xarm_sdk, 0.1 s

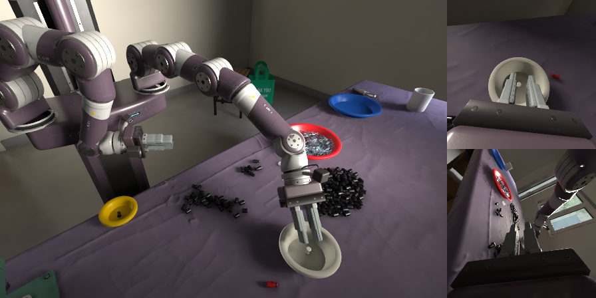R 326 106 902, 56 83 -6, 24 -9 97, 16. L 767 224 820, 68 -35 -64, -47 -88 -1, 24. Camera 884 -120 1313, -62 49 -61, 63 78 -2
right.set_servo_cartesian([326.1, 106.0, 902.4, 93.7, -14.1, 145.0])
right.set_gripper_position(142)
left.set_servo_cartesian([767.3, 223.8, 820.2, -179.0, -49.9, -28.5])
left.set_gripper_position(213)

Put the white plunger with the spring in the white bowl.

right.set_servo_cartesian([326.0, 105.9, 902.4, 93.7, -14.1, 145.0])
left.set_servo_cartesian([750.4, 232.0, 851.8, -179.2, -49.6, -28.5])
